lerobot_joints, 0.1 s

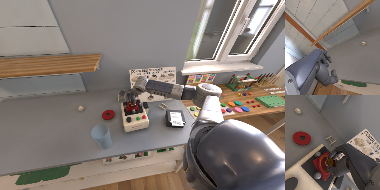R joints 54 83 -92 88 59 -60 44, 592 -275 153, -1 0 -100, 100 -6 -1, 31, tips 15 24 125, 24 70 126, 6 70 125, -10 41 61, -22 40 55. L joints 69 66 -47 121 50 -91 29, 480 318 334, 34 3 -94, -94 -8 -34, 15, tips 17 -25 106, 17 -68 108, 6 -44 74, -10 -40 66, -21 -39 59. Torso joints 603. Base. Head -33 39. Camera 104 -47 655, 65 -42 -64, -54 -84 0
{"right_j1.pos": 54.3, "right_j2.pos": 83.4, "right_j3.pos": -91.8, "right_j4.pos": 87.6, "right_j5.pos": 58.7, "right_j6.pos": -59.6, "right_j7.pos": 44.1, "right_grip.pos": 32, "right_thumb_x.pos": 14.7, "right_thumb_y.pos": 23.8, "right_thumb_z.pos": 124.7, "right_index_x.pos": 23.7, "right_index_y.pos": 69.7, "right_index_z.pos": 125.7, "right_middle_x.pos": 5.7, "right_middle_y.pos": 69.6, "right_middle_z.pos": 125.1, "right_ring_x.pos": -10.0, "right_ring_y.pos": 40.9, "right_ring_z.pos": 61.5, "right_little_x.pos": -21.5, "right_little_y.pos": 39.7, "right_little_z.pos": 54.7, "left_j1.pos": 68.7, "left_j2.pos": 65.6, "left_j3.pos": -47.2, "left_j4.pos": 120.9, "left_j5.pos": 49.8, "left_j6.pos": -91.0, "left_j7.pos": 28.6, "left_grip.pos": 16, "left_thumb_x.pos": 16.9, "left_thumb_y.pos": -25.4, "left_thumb_z.pos": 106.2, "left_index_x.pos": 17.1, "left_index_y.pos": -68.3, "left_index_z.pos": 107.5, "left_middle_x.pos": 6.4, "left_middle_y.pos": -43.5, "left_middle_z.pos": 74.1, "left_ring_x.pos": -10.2, "left_ring_y.pos": -40.0, "left_ring_z.pos": 66.2, "left_little_x.pos": -21.2, "left_little_y.pos": -39.5, "left_little_z.pos": 59.2, "t1.pos": 603.2, "forward.pos": 0.0, "left.pos": 0.0, "turn_left.pos": 0.0, "pan.pos": -32.8, "tilt.pos": 39.5}

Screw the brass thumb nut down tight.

{"right_j1.pos": 57.2, "right_j2.pos": 82.2, "right_j3.pos": -89.8, "right_j4.pos": 82.8, "right_j5.pos": 75.1, "right_j6.pos": -52.7, "right_j7.pos": 12.1, "right_grip.pos": 31, "right_thumb_x.pos": 14.9, "right_thumb_y.pos": 24.5, "right_thumb_z.pos": 124.6, "right_index_x.pos": 23.6, "right_index_y.pos": 70.0, "right_index_z.pos": 126.0, "right_middle_x.pos": 5.7, "right_middle_y.pos": 69.0, "right_middle_z.pos": 125.1, "right_ring_x.pos": -9.8, "right_ring_y.pos": 39.3, "right_ring_z.pos": 63.6, "right_little_x.pos": -20.8, "right_little_y.pos": 38.3, "right_little_z.pos": 57.3, "left_j1.pos": 68.6, "left_j2.pos": 65.7, "left_j3.pos": -47.2, "left_j4.pos": 120.8, "left_j5.pos": 49.8, "left_j6.pos": -91.1, "left_j7.pos": 28.7, "left_grip.pos": 16, "left_thumb_x.pos": 16.8, "left_thumb_y.pos": -25.4, "left_thumb_z.pos": 106.2, "left_index_x.pos": 17.1, "left_index_y.pos": -68.3, "left_index_z.pos": 107.5, "left_middle_x.pos": 6.4, "left_middle_y.pos": -43.5, "left_middle_z.pos": 74.2, "left_ring_x.pos": -10.3, "left_ring_y.pos": -40.4, "left_ring_z.pos": 66.1, "left_little_x.pos": -21.4, "left_little_y.pos": -39.5, "left_little_z.pos": 58.5, "t1.pos": 602.9, "forward.pos": 0.1, "left.pos": 0.0, "turn_left.pos": 0.0, "pan.pos": -32.8, "tilt.pos": 39.5}
